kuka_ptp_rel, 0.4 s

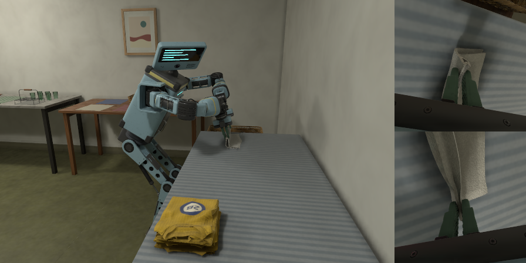R joints 115 48 -93 117 69 -80 -19, 509 -201 850, 28 0 -96, 96 1 28, 8. L joints 130 16 -110 104 -102 71 1, 509 26 849, 29 0 -96, 96 0 29, 8. Torso joints 366. Base. Camera 603 -1878 1388, -16 94 -29, 99 16 -1

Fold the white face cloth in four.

R: PTP_REL {A1 -3.06, A2 2.17, A3 -2.08, A4 7.18, A5 -9.68, A6 0.82, A7 6.69}
R: GRIP(7.5)
L: PTP_REL {A1 -0.98, A2 -0.43, A3 -2.63, A4 6.77, A5 -9.02, A6 0.32, A7 10.03}
L: GRIP(7.7)
